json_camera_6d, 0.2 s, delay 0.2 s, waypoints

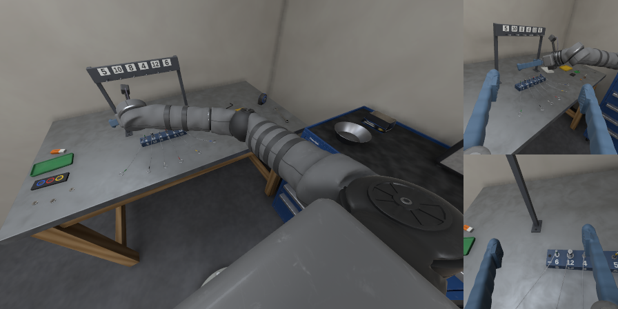R -436 -156 667, -58 -15 80, 77 -42 48, 124. L -530 43 294, 34 -62 70, 94 25 -24, 124. Camera 566, 0 -68 -73
{"right": {"position": [-0.436, -0.156, 0.667], "rotation": [-0.261, -0.895, -0.363, 0.771, -0.419, 0.480], "gripper": 0.124}, "left": {"position": [-0.530, 0.043, 0.294], "rotation": [0.030, -0.740, -0.672, 0.939, 0.252, -0.235], "gripper": 0.124}}

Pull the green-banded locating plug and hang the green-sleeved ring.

{"right": {"position": [-0.434, -0.151, 0.672], "rotation": [-0.324, -0.877, -0.354, 0.775, -0.461, 0.433], "gripper": 0.124}, "left": {"position": [-0.530, 0.043, 0.294], "rotation": [0.030, -0.740, -0.672, 0.939, 0.252, -0.236], "gripper": 0.124}}
